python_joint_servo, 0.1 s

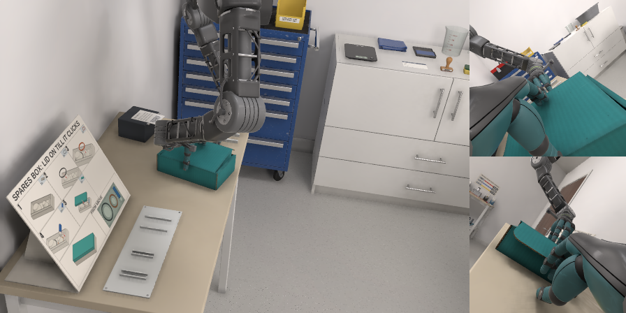R joints -2 32 -113 63 63 70 -36, -12 -90 28, 35 52 -78, 47 63 62, 21, tips 15 28 125, 24 65 125, 6 63 125, -10 40 66. L joints -2 36 -64 94 82 -54 -103, 81 39 77, -20 -26 -94, 54 77 -33, 96, tips 14 14 122, 24 -104 125, 6 -104 125, -10 -40 66. Torso joints 679. Base. Camera 351 1560 1017, -22 -83 -52, -97 21 9
right.servo_j([-0.041, 0.564, -1.980, 1.100, 1.092, 1.226, -0.632])
right.gripper.move(0.021)
right.move_thumb(0.015, 0.028, 0.125)
right.move_index(0.024, 0.065, 0.125)
right.move_middle(0.006, 0.063, 0.125)
right.move_ring(-0.010, 0.040, 0.066)
left.servo_j([-0.034, 0.629, -1.125, 1.641, 1.437, -0.939, -1.801])
left.gripper.move(0.096)
left.move_thumb(0.014, 0.014, 0.122)
left.move_index(0.024, -0.104, 0.125)
left.move_middle(0.006, -0.104, 0.125)
left.move_ring(-0.010, -0.040, 0.066)
torso.move(0.679)
base.move(0.000, 0.000, 0.000)

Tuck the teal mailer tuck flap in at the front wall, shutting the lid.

right.servo_j([-0.021, 0.570, -1.986, 1.149, 1.098, 1.217, -0.656])
right.gripper.move(0.025)
right.move_thumb(0.015, 0.028, 0.124)
right.move_index(0.024, 0.066, 0.126)
right.move_middle(0.007, 0.071, 0.127)
left.servo_j([-0.041, 0.620, -1.093, 1.589, 1.576, -0.992, -1.927])
left.gripper.move(0.089)
left.move_thumb(0.014, 0.001, 0.125)
left.move_middle(0.007, -0.104, 0.125)
